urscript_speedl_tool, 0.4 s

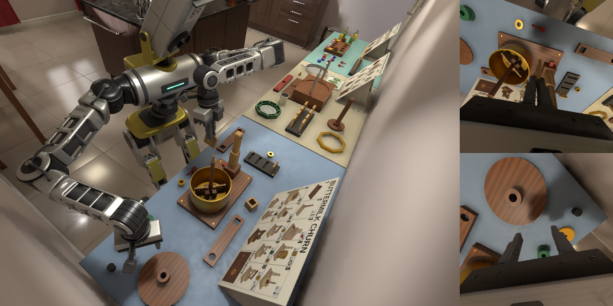R -168 699 221, 0 100 0, -95 0 -31, 58. L -2 547 567, 13 98 -13, 52 4 85, 5. Base. Camera 1581, 9 74 66, 99 -12 0

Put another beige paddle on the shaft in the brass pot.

speedl(in_tool([0.000, 0.000, 0.000, 0.00, 0.00, 0.00]), a=5) # right
rq_move(120) # right
speedl(in_tool([-0.057, -0.098, 0.085, 0.31, -0.24, 1.31]), a=5) # left
rq_move(255) # left
set_base([0.000, 0.000, 0.000])
